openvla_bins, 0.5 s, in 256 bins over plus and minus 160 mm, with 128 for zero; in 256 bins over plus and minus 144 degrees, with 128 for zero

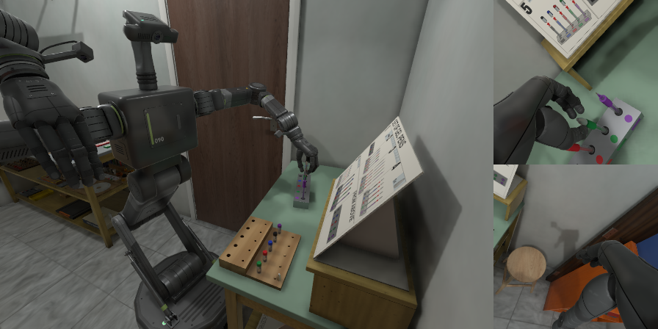R -274 1 376, 2 91 42, 80 24 -56, 96, tips 15 -12 123, 21 106 124, 4 106 125, -13 107 122, -28 104 102. L 254 24 987, 5 92 40, -76 -23 61, 17, tips 15 -31 125, 23 -63 125, 6 -62 125, -10 -41 63, -22 -40 57. Base. Camera 589, -2 -91 -42

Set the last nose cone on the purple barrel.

128 128 128 128 128 128 255 128 128 128 128 128 128 128 128 128 128 128 128 128 128 128 118 90 94 128 131 130 44 128 128 128 128 128 128 128 128 128 128 128 130 129 128 130 128 128 128
